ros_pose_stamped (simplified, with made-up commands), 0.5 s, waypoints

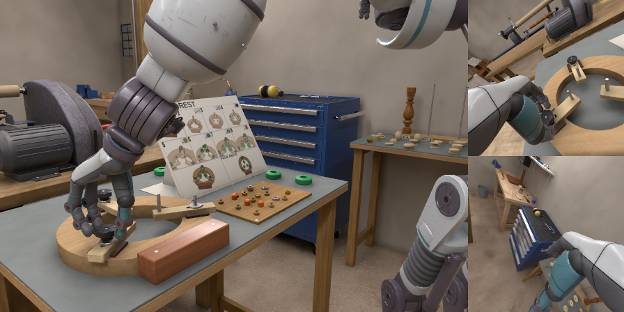R 599 53 573, 0 0 -100, 100 0 0, 119, tips 21 -14 152, 30 130 154, 6 130 155. L -250 869 83, 1 0 -100, -43 -90 0, 42, tips 22 -27 153, 34 -88 155, 9 -90 154. Base. Camera -887 663 373, 97 -5 -24, -5 -100 0
right_pose: {position: {x: 0.5994, y: 0.0532, z: 0.5731}, orientation: {x: 0.707, y: 0.707, z: 0.001, w: 0.001}}
right_gripper: {position: 0.1190}
right_thumb: {thumb_x: 0.0213, thumb_y: -0.0136, thumb_z: 0.1519}
right_index: {index_x: 0.0300, index_y: 0.1296, index_z: 0.1536}
right_middle: {middle_x: 0.0057, middle_y: 0.1303, middle_z: 0.1545}
left_pose: {position: {x: -0.2500, y: 0.8688, z: 0.0828}, orientation: {x: -0.976, y: 0.219, z: -0.002, w: 0.002}}
left_gripper: {position: 0.0422}
left_thumb: {thumb_x: 0.0215, thumb_y: -0.0266, thumb_z: 0.1532}
left_index: {index_x: 0.0336, index_y: -0.0883, index_z: 0.1546}
left_middle: {middle_x: 0.0091, middle_y: -0.0901, middle_z: 0.1540}
base: {forward: 0.0000, left: 0.0000, turn_left: 0.000}

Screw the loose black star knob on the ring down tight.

right_pose: {position: {x: 0.5984, y: 0.0527, z: 0.5724}, orientation: {x: 0.707, y: 0.707, z: -0.001, w: 0.000}}
left_pose: {position: {x: -0.2502, y: 0.8686, z: 0.0822}, orientation: {x: -0.979, y: 0.203, z: -0.002, w: 0.003}}
left_gripper: {position: 0.0314}
left_thumb: {thumb_x: 0.0216, thumb_y: -0.0310, thumb_z: 0.1533}
left_index: {index_x: 0.0336, index_y: -0.0866, index_z: 0.1546}
left_middle: {middle_x: 0.0090, middle_y: -0.0824, middle_z: 0.1550}
base: {forward: -0.0001, left: 0.0000, turn_left: 0.000}
